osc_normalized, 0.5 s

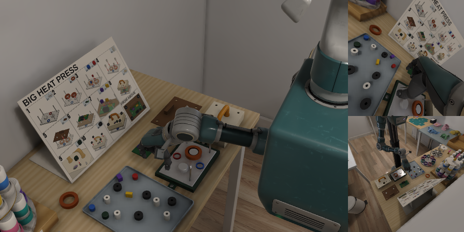R 479 -179 94, 0 -6 -100, 100 -9 0, 46, tips 15 5 125, 15 89 126, 6 44 74, -10 40 66, -21 39 60. Base. Camera 27 541 1024, 35 -66 -66, -88 -47 -1

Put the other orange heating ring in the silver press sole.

[0.372, 0.611, -0.041, 0.035, -0.002, 0.183, 0.03, 0.000, 0.000, 0.000, 0.000, 0.000, 0.000, 0.000, 0.000, 0.000, 0.000, 0.000, 0.000, 0.000, 0.000, 0.000, 0.000, 0.000, 0.000]
